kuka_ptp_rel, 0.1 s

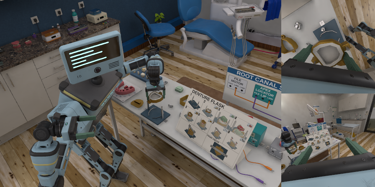R joints 49 61 59 138 -78 83 11, 326 -370 1275, 87 48 -7, 48 -86 13, 110. L joints 123 49 -77 123 -78 103 9, 411 203 1009, 0 1 -100, -91 -41 -1, 99. Torso joints 388. Base. Camera 844 -921 1969, -35 72 -61, 93 37 -9

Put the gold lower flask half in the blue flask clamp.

R: PTP_REL {A1 0.00, A2 -0.05, A3 0.07, A4 -0.05, A5 0.04, A6 0.07, A7 -0.06}
L: PTP_REL {A1 -0.07, A2 -0.32, A3 -0.17, A4 0.13, A5 -0.15, A6 -0.19, A7 0.40}
L: GRIP(89.1)
